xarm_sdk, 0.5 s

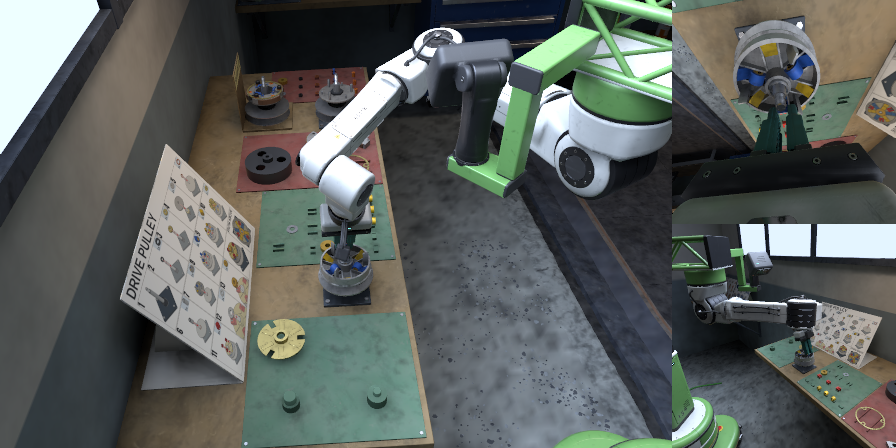R 702 203 111, 29 -19 -94, 63 78 3, 13. Base. Camera 109 757 914, 54 -49 -68, -70 -72 -4
arm.set_servo_cartesian([701.9, 203.3, 111.2, 178.0, 19.9, 140.5])
arm.set_gripper_position(118)
base.move(0.0, 0.0, 0.0)

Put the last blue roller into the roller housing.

arm.set_servo_cartesian([700.8, 202.4, 97.7, 178.0, 20.0, 138.5])
arm.set_gripper_position(72)
